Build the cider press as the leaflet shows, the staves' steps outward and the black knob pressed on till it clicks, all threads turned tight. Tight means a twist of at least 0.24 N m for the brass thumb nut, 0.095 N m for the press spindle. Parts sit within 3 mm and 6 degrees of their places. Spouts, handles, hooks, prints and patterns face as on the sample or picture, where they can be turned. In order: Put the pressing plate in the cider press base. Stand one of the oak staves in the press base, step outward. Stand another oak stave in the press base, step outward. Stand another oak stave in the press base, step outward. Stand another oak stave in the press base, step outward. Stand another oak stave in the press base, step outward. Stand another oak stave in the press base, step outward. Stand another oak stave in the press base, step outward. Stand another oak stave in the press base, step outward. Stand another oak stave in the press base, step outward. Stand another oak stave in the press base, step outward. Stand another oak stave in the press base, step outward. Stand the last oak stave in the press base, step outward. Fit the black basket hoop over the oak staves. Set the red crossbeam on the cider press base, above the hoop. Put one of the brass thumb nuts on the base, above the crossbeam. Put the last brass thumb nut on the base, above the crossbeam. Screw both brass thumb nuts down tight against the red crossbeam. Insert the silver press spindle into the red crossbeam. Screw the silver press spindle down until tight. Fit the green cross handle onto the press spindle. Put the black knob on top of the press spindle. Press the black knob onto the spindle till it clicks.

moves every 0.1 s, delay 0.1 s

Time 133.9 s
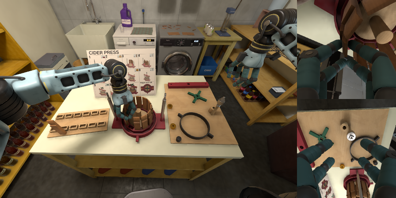C547 R598578353499600500495500400044t519470631i519530631m481530631r481470631e611548281 L473610327508597476588504548008t519510631i519486632m481493630r481508630e411545290 E494548

Li500498500m500494501
Li500501500r500504501
L499497499t500503500i500499500m500494501r500505501
L499487499t500503500e502490500
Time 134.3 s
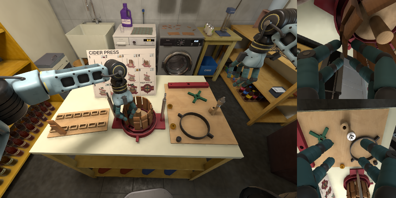C547 R598578352499600500495500400044t519470631i519530631m481530631r481470631e612548281 L473610326508597476588504548015t519515631i519484631m481487631r481513631e411546290 E494548

L497475499501501500500e499486498
L487463497502508501500r500502500e494481495
L472458496503518502500e487481491
L452469494503532504500e479484486
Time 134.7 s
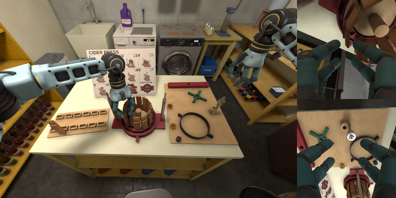C547 R598578352499600499495499400044t519470631i519530631m481530631r481470631e611548281 L471602326507597477590504544019t519518631i519482631m481483631r481517631e410542289 E494548

L436485493503543506500
L425499493502550508500
L420505493500553509500
L419507492497553510500
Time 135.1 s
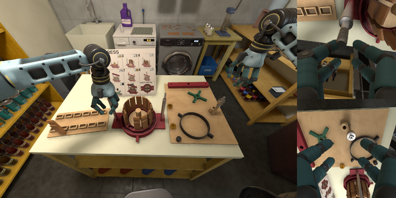C547 R598578353499600500495499400044t519470631i519530631m481530631r481470631e611548281 L451596325491598481600509499020t519518631i519482631m481482631r481518631e402537283 E494548

L419507491494553512500
L420507491491553513500e473500474
L420507492488552514500e474499472
L420507492485551514500
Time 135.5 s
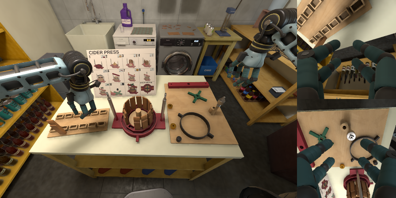C547 R598578353499600500495499400044t519470631i519530631m481530631r481470631e612548281 L425599323469594488580518443020t519518631i519482631m481482631r481518631e391538275 E494548

L420507492483550515500
L421507492481548515500
L425507492480544515500
L438506493482536514500
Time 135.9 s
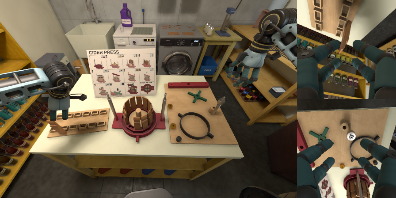C547 R598578353499600500495499400044t519470631i519530631m481530631r481470631e612548281 L398601321450586494534513407020t519518631i519482631m481482631r481518631e383539265 E494548

L453505494485527511500
L472503496491516507500
L486501498495508504500
hold
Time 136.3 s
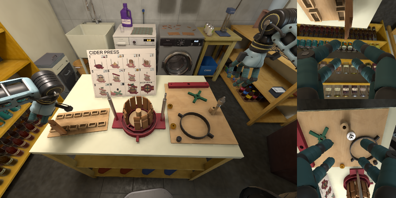C547 R598578353499600500495500400044t519470631i519530631m481530631r481470631e612548281 L383602320439579497505500400020t519518631i519482631m481482631r481518631e379540258 E494548

hold
hold
L499508498501501500500
L498516498t500495500i500505500m500505500r500495500
L498522499
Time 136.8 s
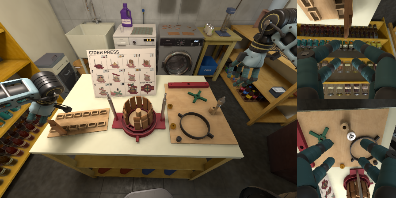C547 R598578353499600500495500400044t519470631i519530631m481530631r481470631e612548281 L383603320438579497503499400020t519518631i519482631m481482631r481518631e378540257 E494548

L499522499t500495500i500505500m500505500r500495500
L500515499t500495500i500506500m500505500r500495500
L500508499t500495500i500505500m500505500r500495500
Lt500495500i500506500m500505500r500495500
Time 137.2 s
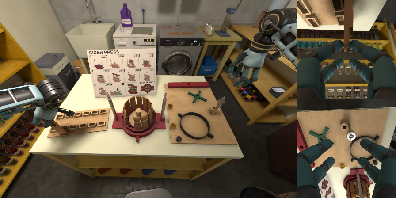C547 R598578353499600500495500400044t519470631i519530631m481530631r481470631e612548281 L382609320438579498503500400008t519512631i519488631m481488631r481512631e379543258 E494548

Lt500501500i500501500m500505500r500495500
Lm500505500r500495500
Lt500493497i500511495m500508496r500493496
Lt500486494i500519491m500515491r500485491
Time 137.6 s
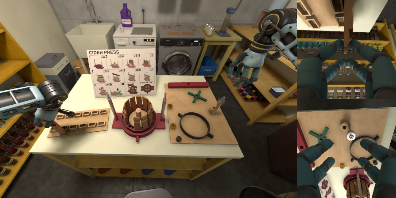C547 R598578353499600500495500400044t519470631i519530631m481530631r481470631e612548282 L382610320438579498503500400007t519511631i519489632m481493631r481507631e378543259 E494548

L500497499t500482491i500525486m500522486r500478486
L500486499e501493500
L504474498500501500500t500484492i500525486m500520488r500480488
L522469494500504500500t500485493
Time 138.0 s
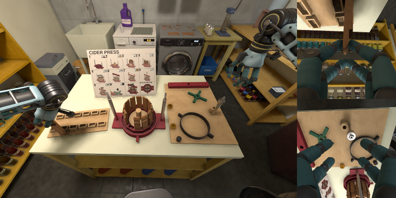C547 R598578353499600500495499400044t519470631i519530631m481530631r481470631e612548281 L382609320438579498503500400002t519508630i519490631m481495630r481505630e378542258 E494548

L545473490500508499500
L566481486500511499500
L577488484500514498500
L582493483500515498500
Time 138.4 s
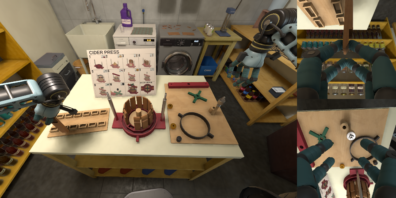C547 R598577353500600500495500400044t519470631i519530631m481530631r481470631e612548282 L394600318439579503495500400002t519508630i519490631m481495630r481505630e380539259 E494548

L584495483500515498500e530485538
L584495484500515499500e540477543
L584495486501515499500e553470545
L584496490501515499500e562472544
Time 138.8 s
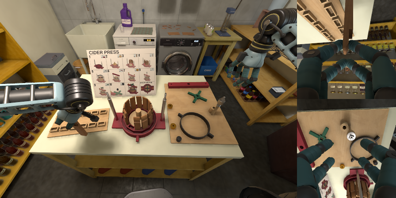C547 R598578353500600500495500400044t519470631i519530631m481530631r481470631e612548281 L421598313441580514478501402002t519508630i519490631m481495630r481505630e388534270 E494548

L585496494500515500500e570472540
L583496504500515500500e576478535
L581496515501515500500e574486529
L575496529501514500500e568496523
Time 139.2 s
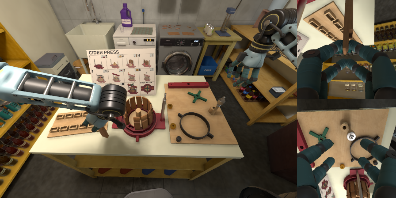C547 R598578353499600500495500400044t519470631i519530631m481530631r481470631e611548281 L448597312444579524462501407002t519508630i519490631m481495630r481505630e409525284 E494548

L566498538501513500500
L548506534501510500500
L530514523
L514514511
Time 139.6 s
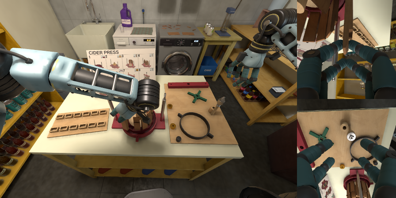C547 R598578353499600500495500400044t519470631i519530631m481530631r481470631e611548281 L470596322446578532450501414002t519508630i519490631m481495630r481505630e430525291 E494548

L505509504501502499500
hold
hold
hold
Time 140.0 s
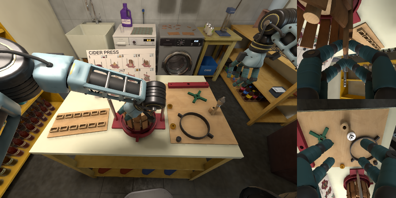C547 R598578353499600500495500400044t519470631i519530631m481530631r481470631e611548281 L474600325447578534447502415002t519508630i519490631m481495630r481505630e434527292 E494548

hold
L499501499500501499500
L497503499
L497505499500501498500
L497506499501501499500
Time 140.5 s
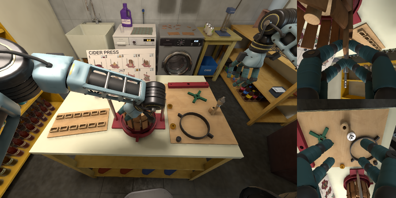C547 R598578353499600500495499400044t519470631i519530631m481530631r481470631e611548281 L474600325448578535447502416002t519508630i519490631m481495630r481505630e433527292 E494548

L498506499
L499505499
L499503499500500500500
hold
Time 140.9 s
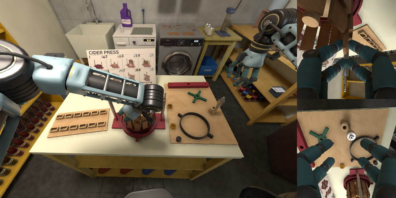C547 R598578353499600500495500400044t519470631i519530631m481530631r481470631e611548281 L474602326449578536446503416002t519508630i519490631m481495630r481505630e433528292 E494548

L499500499
hold
hold
L499504499
L499509499
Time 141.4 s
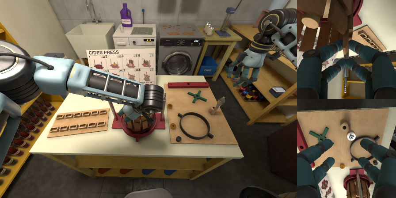C547 R598578353499600500495500400044t519470631i519530631m481530631r481470631e611548281 L474603326449579535446503416002t519508630i519490631m481495630r481505630e433528292 E494548

L499513499
L499513498
L499509498
Lt500489495i500520490m500515492r500485492
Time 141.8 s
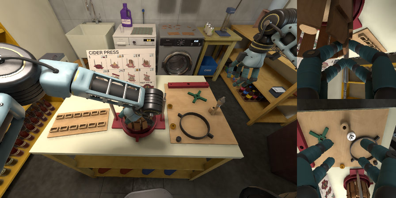C547 R598578353499600500495500400044t519470631i519530631m481530631r481470631e611548281 L473607326449579535446503416002t519508630i519490631m481495630r481505630e433530293 E494548

Lt500496498i500507497m500505497r500495497
Lt500501500i500499500m500499500r500501500
Lt500503500i500497500m500497500r500503500
Lt500505500i500495500m500496500r500504500
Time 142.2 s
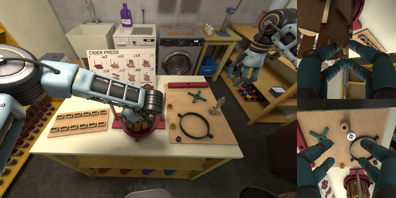C547 R598578353499600500495500400044t519470631i519530631m481530631r481470631e611548281 L473607326449579535446503416006t518510631i519488632m481493630r481507630e434531293 E494548

hold
Lt500502500m500496500r500504500
Lm500496500r500504500
L500497499
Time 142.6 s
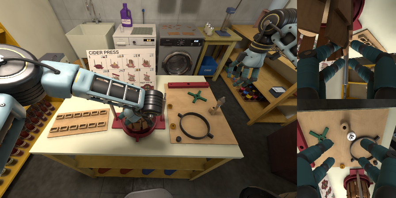C547 R598578353499600500495500400044t519470631i519530631m481530631r481470631e611548281 L473608326449579535446503416014t518514630i519484632m481490630r481511630e434531293 E494548

L500487499
L499473499i500501500m500498501
L499455499m500498501r500501501
L499443499t500505501i500497500m500495501r500505501
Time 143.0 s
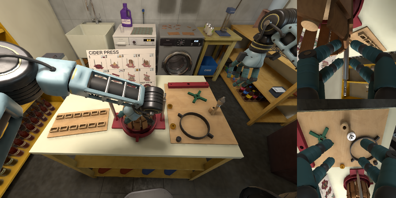C547 R598578353499600499495499400044t519470631i519530631m481530631r481470631e611548281 L474603325449579535446503416013t518514630i519484632m481487630r481513630e433529292 E494548

L499444499
L499455498m500496500
L499472499
Lr500501500
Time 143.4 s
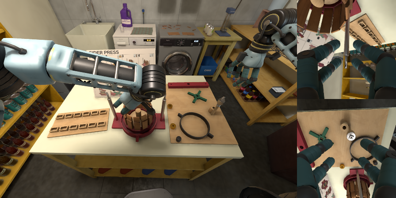C547 R598578353499600500495500400044t519470631i519530631m481530631r481470631e611548281 L474586326450579536446503416021t518518631i519482632m481483631r481518631e430521289 E494548

Lm500499500
hold
hold
hold
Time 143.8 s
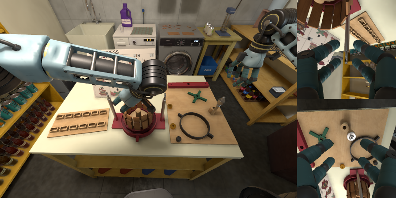C547 R598578353499600500495499400044t519470631i519530631m481530631r481470631e611548281 L474584326449579535446503416021t518519631i519481632m481482631r481518631e430520288 E494548

B500499500
B499492500
B497480500
B494466500
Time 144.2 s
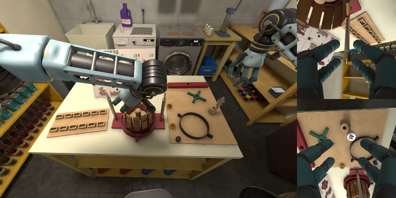C547 R598577353500600500495500400044t519470631i519530631m481530631r481470631e612548281 L474584326450579535446503416021t518519631i519481632m481482631r481518631e430520288 E494548

B492456500
B491449500
B491447500
B491449501
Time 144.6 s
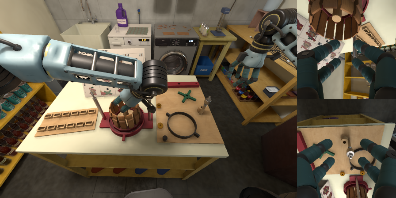C547 R598578352499600500495500400044t519470631i519530631m481530631r481470631e608548281 L474584326449579535446503416021t518519631i519481632m481482631r481518631e427520289 E494548

B493455501
B494465500
B496477500
hold
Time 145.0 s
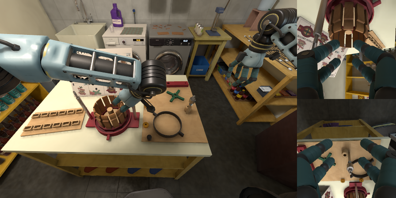C547 R597578353499600499495499400044t519470631i519530631m481530631r481470631e608548282 L473584326449578535446503416021t518519631i519481632m481482631r481518631e427520288 E494548

hold
hold
hold
L502499498
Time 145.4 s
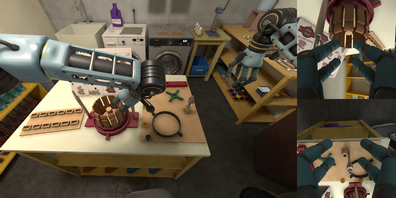C547 R597577353500600500495500400044t519470631i519530631m481530631r481470631e612548282 L473584326450579535446503416021t518519631i519481632m481482631r481518631e430520288 E494548

hold
hold
hold
hold
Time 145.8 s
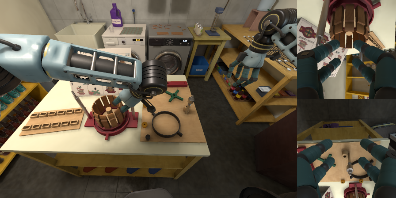C547 R598578353499600500495500400044t519470631i519530631m481530631r481470631e611548281 L473584326449578535446503416021t518519631i519481632m481482631r481518631e429520288 E494548

hold
hold
hold
L504504498503494496500
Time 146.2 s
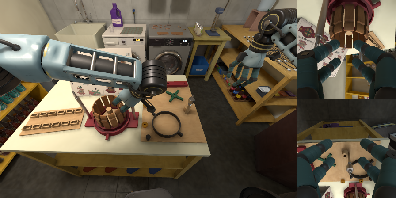C547 R598578353499600500495500400044t519470631i519530631m481530631r481470631e611548281 L474584326449579535446503416021t518519631i519481632m481482631r481518631e430520288 E494548

L509509497506486490500
L516516498510474483500
L522521500514465477500
L526526503516456474500
